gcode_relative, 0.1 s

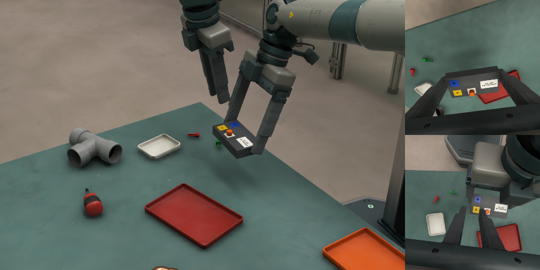R 639 74 188, -21 -1 -98, -3 100 0, 28. L 606 124 106, 34 0 -94, -2 100 0, 109. Camera 1130 1082 767, -35 -78 -52, -91 41 0

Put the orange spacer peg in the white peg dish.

T1 G91 G1 X-0.2 Y5.7 Z-8.1
T2 G91 G1 X0.0 Y0.0 Z0.0 A0.0 B0.0 C0.0 S99.3
